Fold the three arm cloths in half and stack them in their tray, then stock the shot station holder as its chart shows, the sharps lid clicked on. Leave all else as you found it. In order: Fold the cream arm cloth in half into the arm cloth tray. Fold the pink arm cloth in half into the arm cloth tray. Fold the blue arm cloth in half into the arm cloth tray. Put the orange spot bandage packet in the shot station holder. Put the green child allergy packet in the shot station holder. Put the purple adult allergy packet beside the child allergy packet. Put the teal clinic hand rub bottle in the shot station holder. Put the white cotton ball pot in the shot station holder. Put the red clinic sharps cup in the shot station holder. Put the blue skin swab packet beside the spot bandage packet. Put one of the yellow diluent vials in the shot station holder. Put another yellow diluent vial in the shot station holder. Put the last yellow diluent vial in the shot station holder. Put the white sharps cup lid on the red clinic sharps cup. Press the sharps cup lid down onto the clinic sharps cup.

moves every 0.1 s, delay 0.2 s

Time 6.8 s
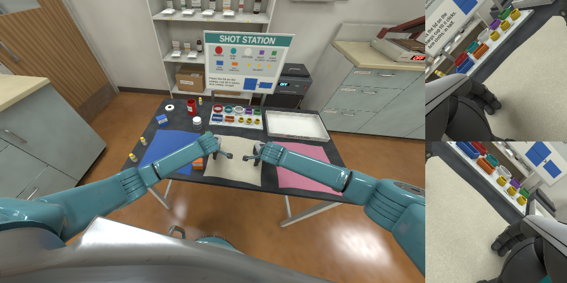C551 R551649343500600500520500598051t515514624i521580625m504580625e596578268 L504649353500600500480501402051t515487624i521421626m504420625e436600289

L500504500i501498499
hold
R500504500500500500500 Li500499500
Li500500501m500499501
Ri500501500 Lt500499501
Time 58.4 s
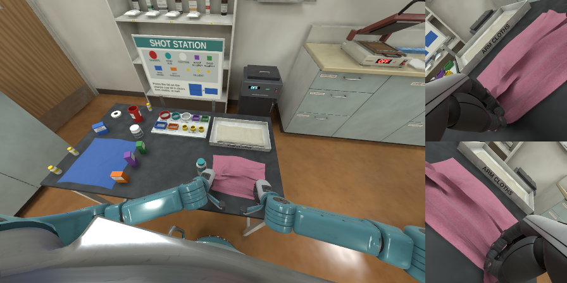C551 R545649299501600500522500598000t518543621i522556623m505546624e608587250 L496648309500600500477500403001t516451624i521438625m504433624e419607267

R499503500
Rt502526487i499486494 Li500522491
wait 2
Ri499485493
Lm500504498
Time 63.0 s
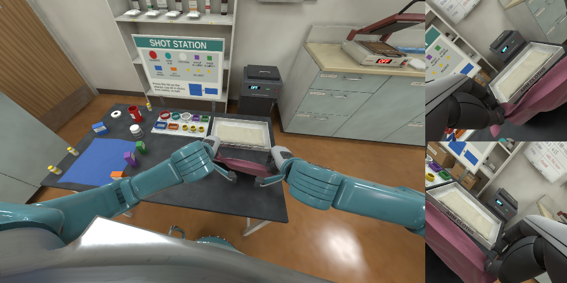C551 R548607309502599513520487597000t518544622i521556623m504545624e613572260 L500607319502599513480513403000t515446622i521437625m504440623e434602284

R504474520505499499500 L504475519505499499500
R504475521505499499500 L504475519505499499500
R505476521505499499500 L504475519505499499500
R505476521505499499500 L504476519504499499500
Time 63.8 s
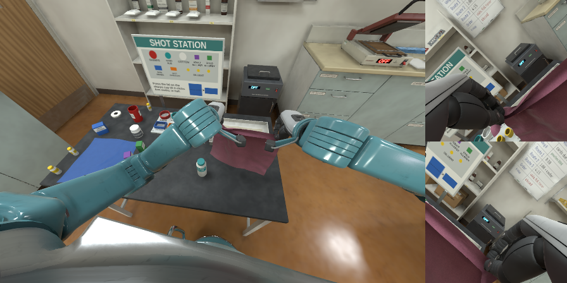C551 R552585327504596526517473595000t518544622i521556623m504545624e613562266 L503585335505596526483526405000t515446622i521437625m504440623e443593297

R506492529502499500500 L506492527502500500500
R506495531e497493507 L506495530502499500500e497485514
R507497532501499500500 L506498531e495483515
R506498532 L505499531e496483513
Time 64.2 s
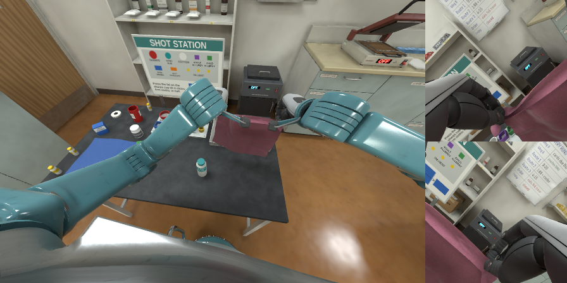C551 R555579339505595530516470594000t518544622i521556623m504545624e612559269 L506579347505595530485530406000t515446622i521437625m504440623e445588302

R506499531500499500500 L506499529500499500500e496482512
R506499529 L505499527e498484511
R506500526501499500500 L504500525
R505500522501499500500 L504500521
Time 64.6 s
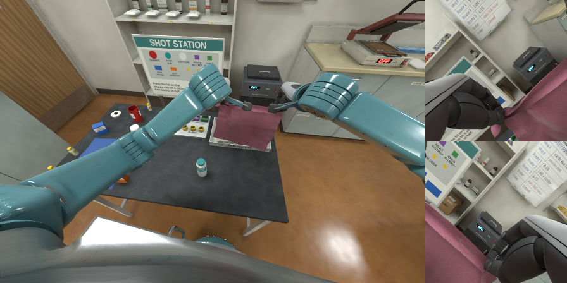C551 R557578352504595530515469594000t518544622i521556623m504545624e610556272 L509578360504595530486531406000t515446622i521437625m504440623e444580308

R504499519 L504499518500499499500
R503499515 L503499514
R502499512 L502500511
R502500508 L501500508
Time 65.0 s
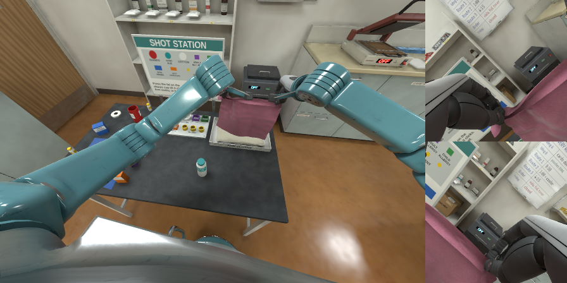C551 R559578362504595531513469594000t518544622i521556623m504545624e607556275 L510578369504595530487530406000t515446622i521437625m504440623e445577310

R501500505 L501500505
R501500502 L501499502
hold
hold
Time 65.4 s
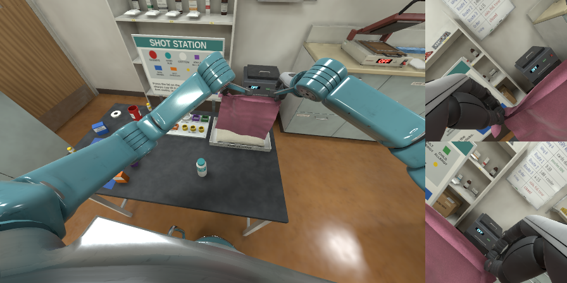C551 R560578366504595531513469594000t518544622i521556623m504545624e605555277 L511578373504595530487531406000t515446622i521437625m504440623e447575311

hold
hold
hold
hold
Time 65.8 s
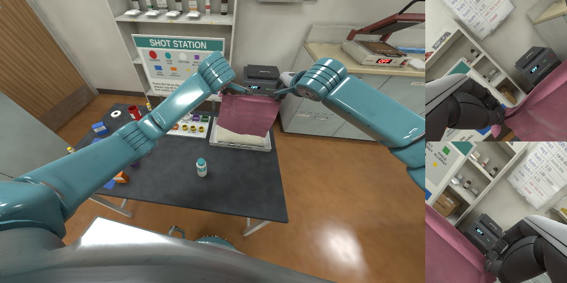C551 R560578366504595531513469594000t518544622i521556623m504545624e605555277 L511577373504595530487531406000t515446622i521437625m504440623e447575311

hold
hold
hold
hold
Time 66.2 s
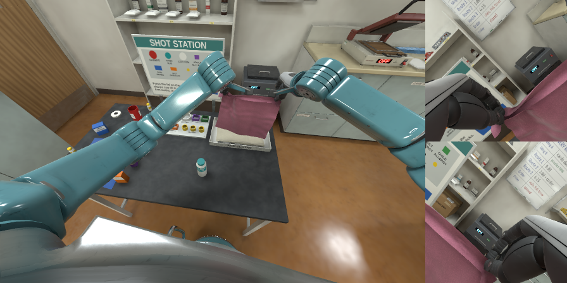C551 R560578366504595531513469594000t518544622i521556623m504545624e605555277 L511577373504595530487531406000t515446622i521437625m504440623e447575311

hold
hold
hold
R500501500 L500502500
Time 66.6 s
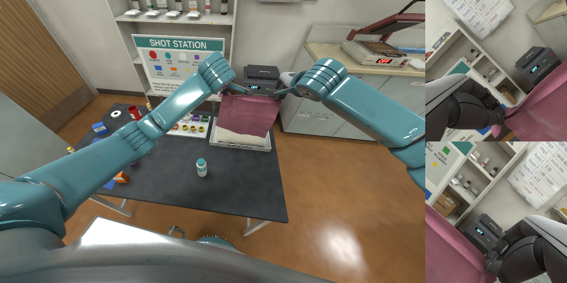C551 R560578366504595531513469594000t518544622i521556623m504545624e605555277 L511577373504595530487531406000t515446622i521437625m504440623e447575311

R500502500 L500503500
R500505500500499500500 L500505499
R501507500 L500507498
R501509501 L500511496
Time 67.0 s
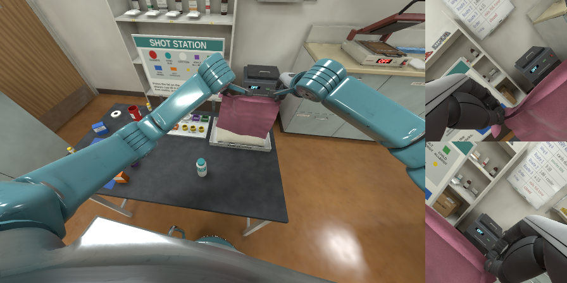C551 R560578366504595531513469594000t518544622i521556623m504545624e605555277 L511578373504595530487531406000t515446622i521437625m504440623e447576311

R501510501 L500513496
R501512501 L500515496
R502514500 L501516495
R502515500 L501518495
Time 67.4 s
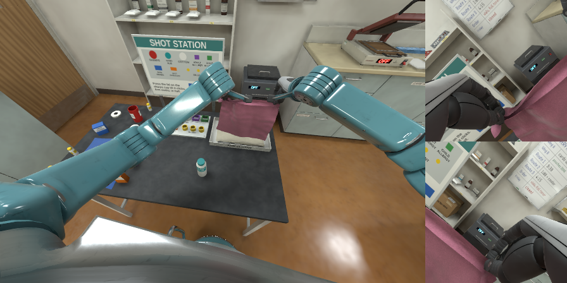C551 R560582367504595531513469594000t518544622i521556623m504545624e605557276 L511583371504595530487531406000t515446622i521437625m504440623e446578309

R501515501 L500517496
R501515503 L500517498
R501514505 L501516502501500500500
R501513507501499499500 L501515507
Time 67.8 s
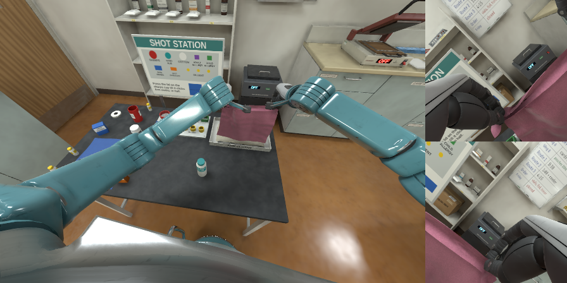C551 R561588367504595531513469594000t518544622i521556623m504545624e605560275 L512589370504595530487531406000t515446622i521437625m504440623e444582307

R501514508 L502513511501500500500e499499500
R501513509502500500500 L502512513502500500500
R502512509 L501512513
R502513509502500500500 L502513513502500500500
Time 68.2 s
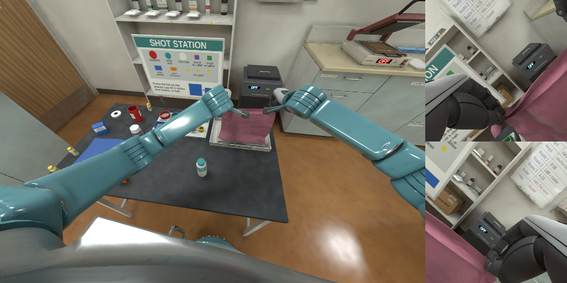C551 R561594370504595532512468594000t518544622i521556623m504545624e604563275 L512596373504595532487532406000t515446622i521437625m504440623e444584306

R501513510502500499500e495503503 L502512513502500500500
R501513510502500499500 L502512513502500499500
R502512511502500500500 L502512514502500499500
R502513510502500500500 L502512513503500500500
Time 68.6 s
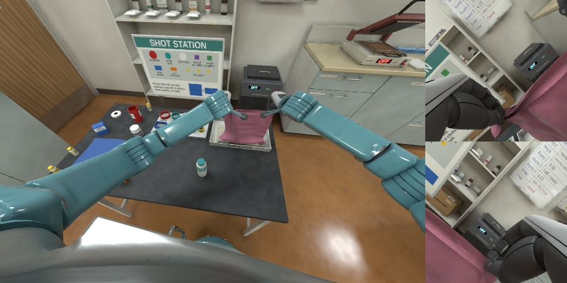C551 R562600374505594534512465593000t518544622i521556623m504545624e601565276 L513601378504594534487534407000t515446622i521437625m504440623e445584306

R502512510503500500500 L502511513503500500500
R501513510503500500500 L501512513503500499500
R501513510503500499500 L501512514503500499500
R501513511503500499500 L502512513
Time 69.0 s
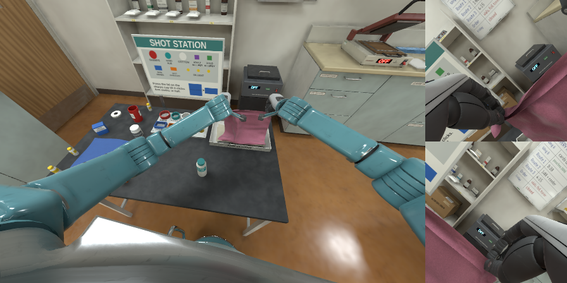C551 R563605379505593537512462592000t518544622i521556623m504545624e599567277 L514606384504593538488538408000t515446622i521437625m504440623e447584305

R502512511 L502512513502500500500
R502513512502500500500 L502512513502500500500
R502513512502500500500 L501513513502500500500
R502513512502500500500 L501513512502500499500
